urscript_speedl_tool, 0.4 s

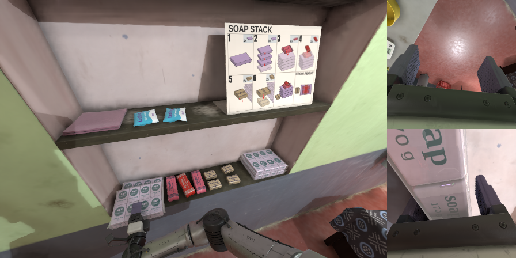R -259 657 305, -25 0 97, 0 -100 0, 70. L -506 306 -110, 0 100 0, 74 0 67, 94. Head -42 33. Camera 715, 0 54 84, 100 0 0

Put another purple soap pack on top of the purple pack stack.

speedl(in_tool([0.000, 0.000, 0.000, 0.00, 0.00, 0.00]), a=5) # right
rq_move(183) # right
speedl(in_tool([0.000, 0.000, 0.000, 0.00, 0.00, 0.00]), a=5) # left
rq_move(0) # left
set_head([0.00, 0.00])
